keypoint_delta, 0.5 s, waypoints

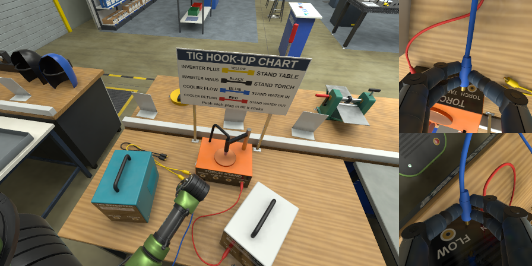R 133 877 67, -35 86 37, -65 -51 57, 8, tips 0 -12 144, 12 13 146, -12 13 146. L -14 822 360, 29 93 23, -94 22 27, 7, tips 0 12 144, 12 -13 146, -12 -12 145. Base. Camera 979, 0 74 67, 100 0 0

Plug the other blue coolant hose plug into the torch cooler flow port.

R515536475509495518519503509t500528484i500471484m500473485 L521502505505501491491504496t500471484i500530483m500526485 B500500500
